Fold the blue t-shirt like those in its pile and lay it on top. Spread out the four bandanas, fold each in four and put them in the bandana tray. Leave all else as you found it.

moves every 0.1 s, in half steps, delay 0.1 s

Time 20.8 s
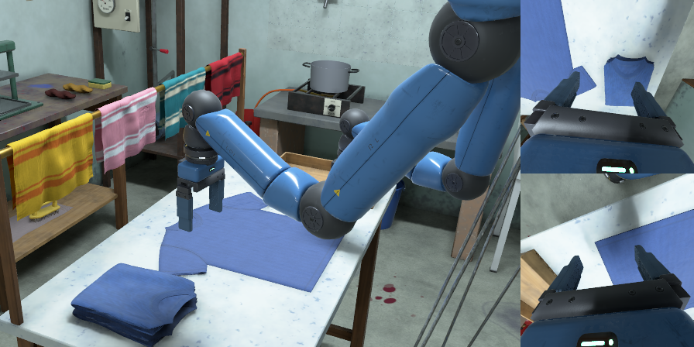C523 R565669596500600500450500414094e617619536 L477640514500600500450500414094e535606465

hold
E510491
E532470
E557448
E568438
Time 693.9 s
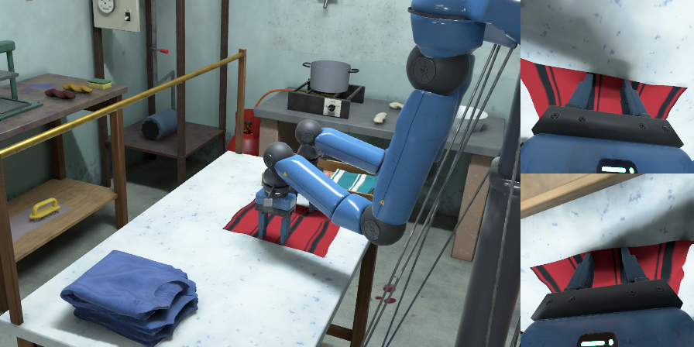C523 R539689633500600500589500454051e617647621 L517690585500600500409500542051e574646531

R486506503 L484504502
R488506503 L487504501
R491506504 L492504501
R494506502
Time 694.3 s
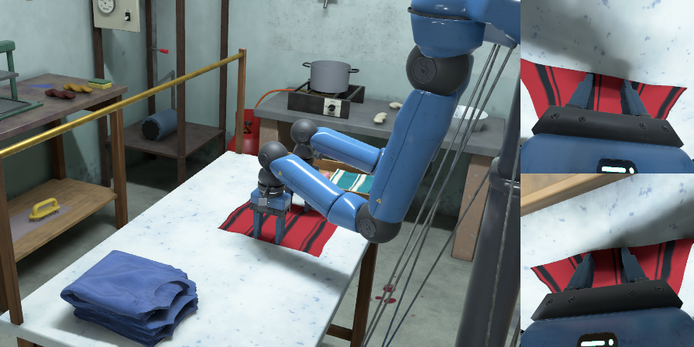C523 R536689634500600500589500454051e614646622 L514690585500600500409500542051e572645533

L496504502
hold
hold
L498506501
hold
hold
R498508501500500500495 L498506501500500500494
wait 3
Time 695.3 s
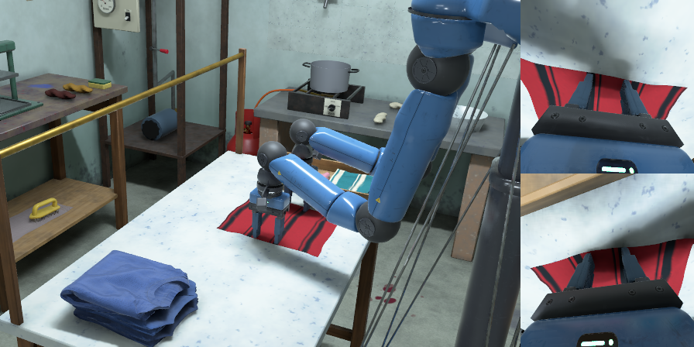C523 R536689634500600500589500454051e613646622 L514690585500600500409500542051e572645533

hold
hold
hold
hold
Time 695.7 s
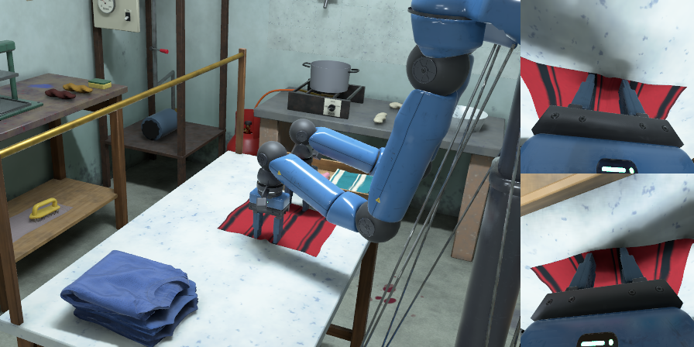C523 R536689634500600500589500454046e613646622 L514690585500600500409500542045e572645533

R500508500500500500495 L498506501500500500496
hold
hold
hold
R500508500500500500495 L500506500500500500495
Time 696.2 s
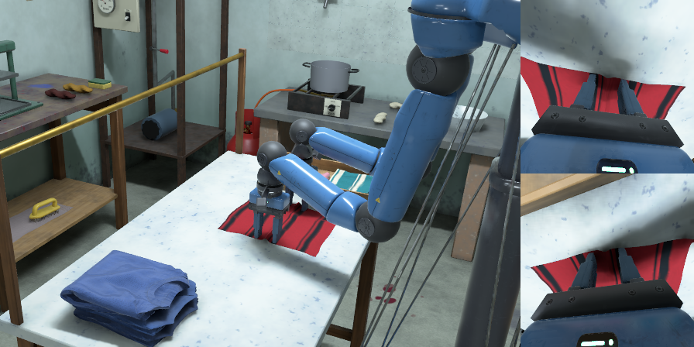C523 R536689634500600500589500454041e613646622 L514690585500600500409500542041e572645533

hold
hold
hold
R500508500500500500495 L498506501500500500495
hold
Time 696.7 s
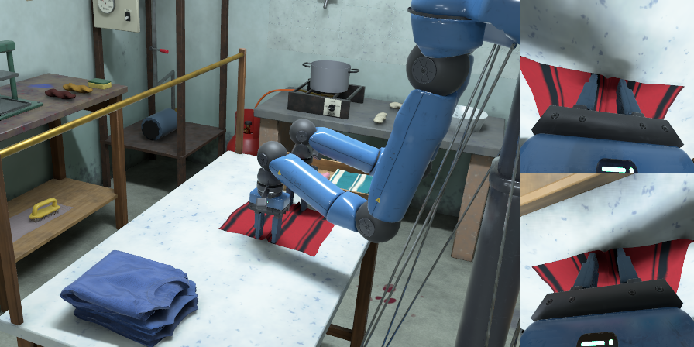C523 R536689634500600500589500454032e613646622 L514690585500600500409500542032e572645533

hold
hold
R499508503499500498496 L499506498500500500495
hold
R500508500500500500500
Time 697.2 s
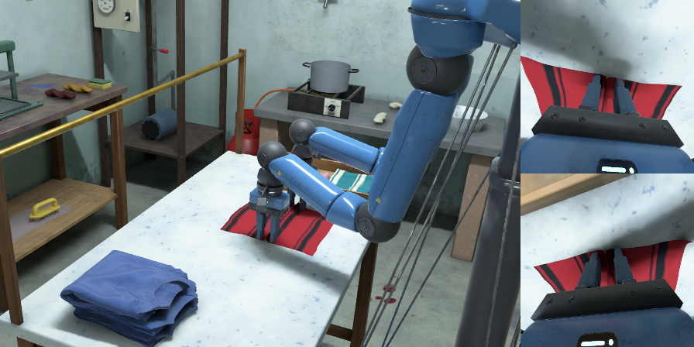C523 R536689634500600500589500454027e613646622 L514690585500600500409500542027e572645533

hold
R500508500500500500495 L498506501500500500496
hold
hold
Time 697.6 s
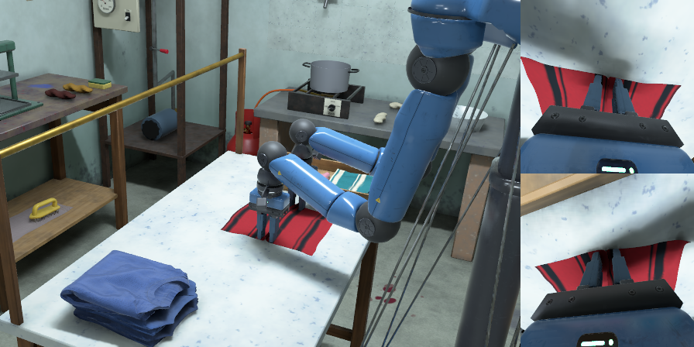C523 R536689634500600500589500454023e613646622 L514690585500600500409500542023e572645533

hold
R500508500500500500495 L500506500500500500495
hold
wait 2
R501508502499500498495 L498506501499500498495
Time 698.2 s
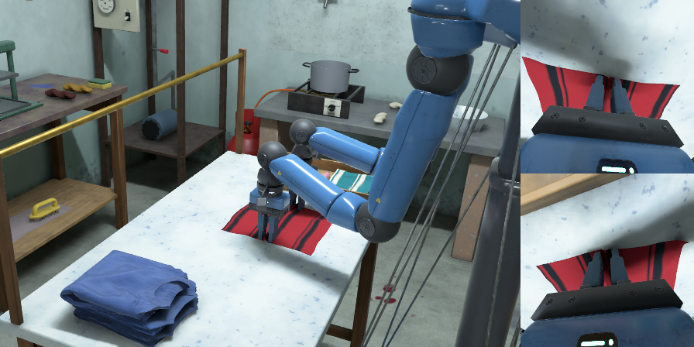C523 R536689634500600500589501454018e613646622 L514690585500600500409500542018e572645533

hold
hold
hold
R500508500500500500496 L500506500500500500496
hold
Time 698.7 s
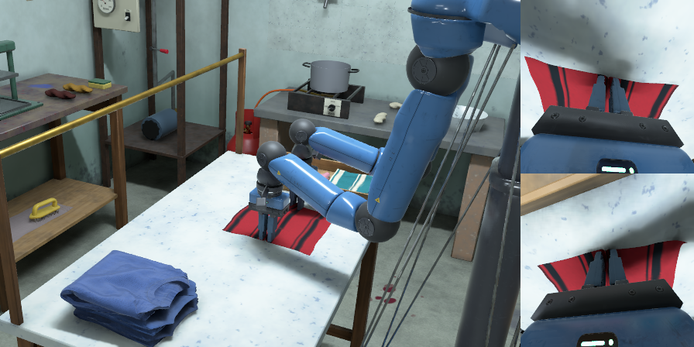C523 R536689634500600500589500454013e613646622 L514690585500600500409500542013e572645533

hold
hold
R501508502500500500497 L500506500500500500497
hold
R500508500499500498504 L500506500500500500505
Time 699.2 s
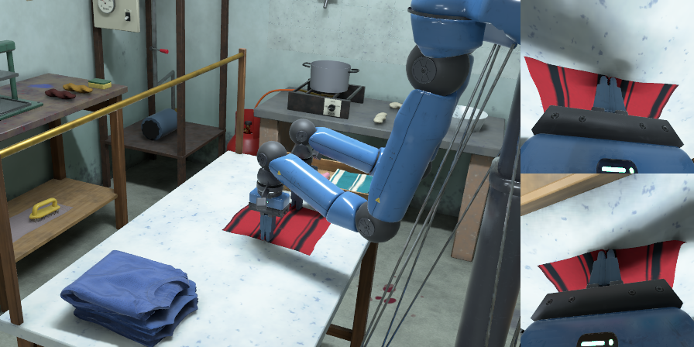C523 R536689634500600500589500454003e613646622 L514690585500600500409500542003e572645533

hold
R501508502500500500495 L498506501499500498495
hold
hold
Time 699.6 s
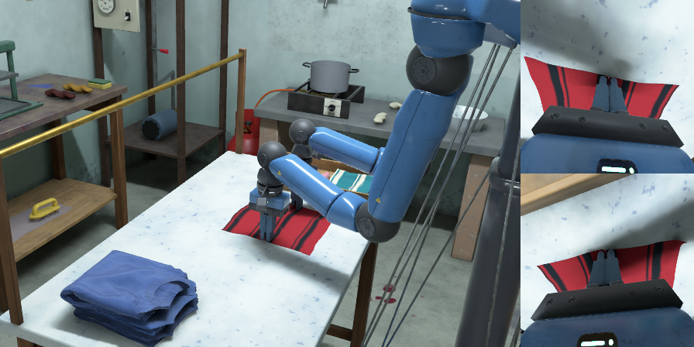C523 R536689634500600500589500454004e613646622 L514690585500600500409500542006e572645533

hold
hold
hold
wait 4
R500498500500498500500 L499498498500500500500
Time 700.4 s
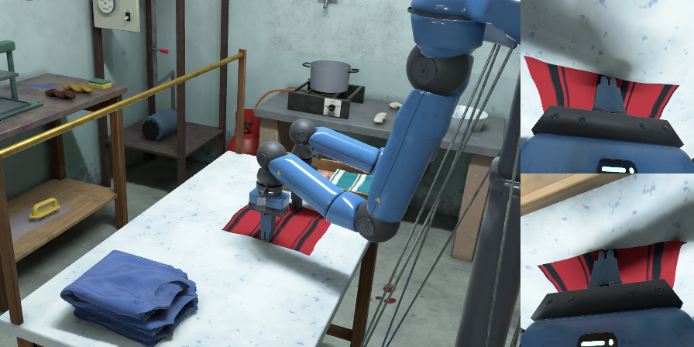C523 R536689634500600500589501454002e613646622 L514690585500600500409500542002e572645533

R500488500 L499488498501500502500
R496472502502494504500 L497472499502498504500
R494460502502492506500 L497458497502498506500
R494454500503490507500 L496452495503496507500
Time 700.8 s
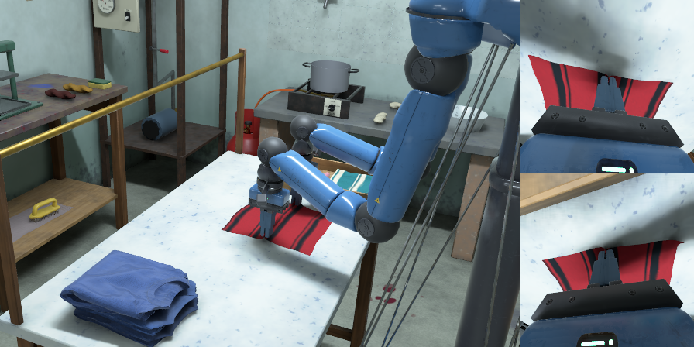C523 R535685635498600501590502457002e613646622 L513685585498600501409498541002e572646533

R489450500504488509500 L495450493504494509500
R480448499505488511500 L494448490505492511500
R473450498505488513500 L493450488506490515500
R468452496506486515500 L493452488507486517500
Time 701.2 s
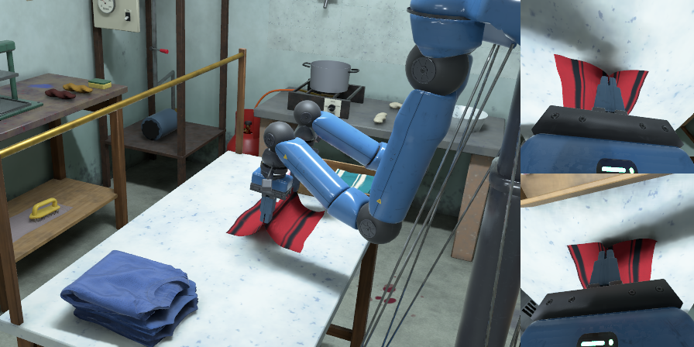C523 R532674635490599503593511465002e611646622 L512674583490599504407489536002e573646532

R463452494507486517500 L492454486505484517500
R460458493505486517500 L491458484505484517500
R460464493504484516500 L491464484504484516500
R458470491502484514500 L490472487503482512500
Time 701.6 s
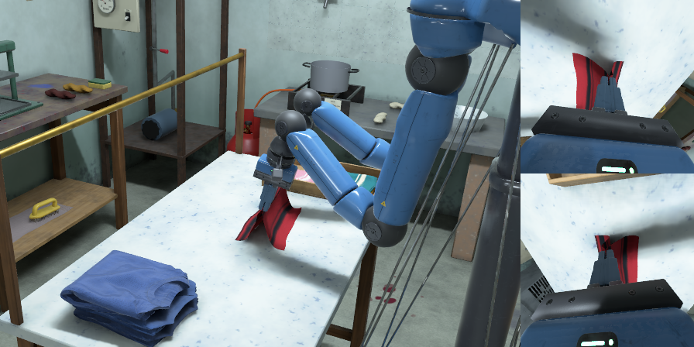C523 R523664633477597506594524476002e607645622 L510664580476597507406475524002e575646530

R458476491500484511500 L488476487500482511500
R457480490500482511500 L488478487500482511500
R454480489500482511500 L488480487500482511500
R453480487500480511500 L488480486500480511500
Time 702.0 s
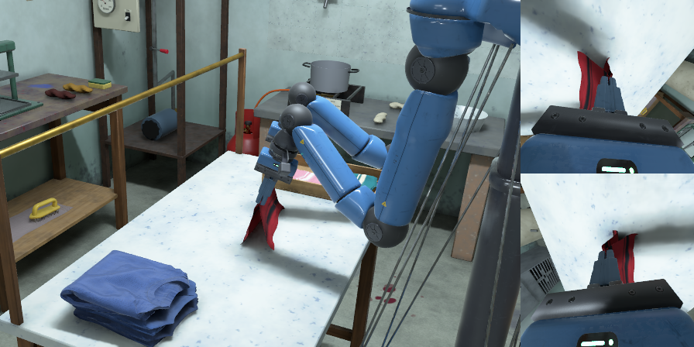C523 R514659631468595503594532489002e602644622 L508659577467594504406467511002e576646529

R452480487500480511500 L488480486500480511500
R451482486499480509500 L488484487500480511500
R446484485499478509500 L487486488500478511500
R446488483499478509500 L486488486499478509500
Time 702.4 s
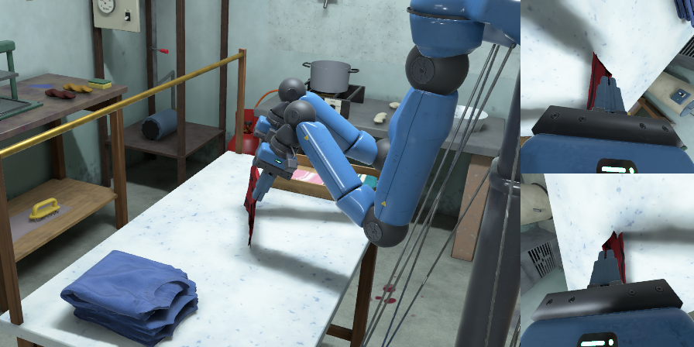C523 R503655628462592497592538504002e595641623 L505655574460591498409460496002e576646530

R445490482500478511500 L486490486501478508500
R447492483499480509500 L487492488501480508500
R455494486499482507500 L488494487500482506500
R465496488500486506500 L492498490500486504500
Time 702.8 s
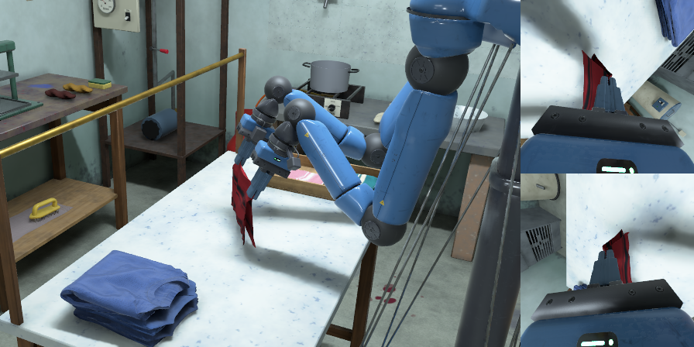C523 R489653624457589489587545520002e585637624 L501652571455589491414454480002e575646531

R475498493502490504500 L495500493499490503500
L499500498501494502500
R497498499
hold
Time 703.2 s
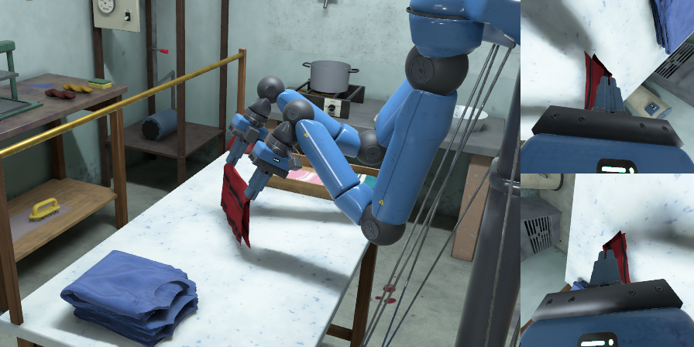C523 R486652623456589488586546524002e583636624 L501652570454588489416453475002e575646531

hold
hold
hold
hold
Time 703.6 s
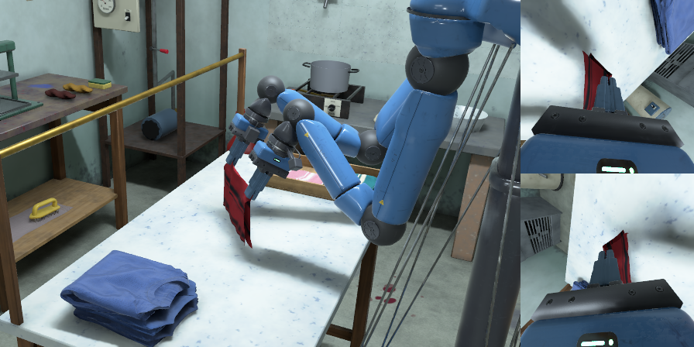C523 R486652623456589488586546524002e583636624 L501652570454588489416453475002e575646531

hold
hold
hold
hold
